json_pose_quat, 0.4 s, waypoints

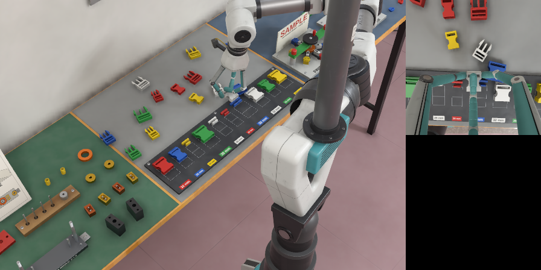R 438 -306 50, 13 -2 -99, -55 -83 -6, 29, tips 0 -22 199, 20 13 200, 14 -8 183. Camera -310 765 1362, 41 -51 -76, -79 -61 -1
{"arm": {"position": [0.438, -0.306, 0.050], "rotation": [0.011, -0.955, 0.291, -0.063], "gripper": 0.029, "thumb": [0.000, -0.022, 0.199], "index": [0.020, 0.013, 0.200], "middle": [0.014, -0.008, 0.183]}}

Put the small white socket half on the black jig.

{"arm": {"position": [0.413, -0.214, 0.045], "rotation": [0.010, -0.948, 0.312, -0.061], "gripper": 0.014, "thumb": [0.000, -0.014, 0.197], "index": [0.010, 0.000, 0.196], "middle": [0.013, -0.008, 0.183]}}
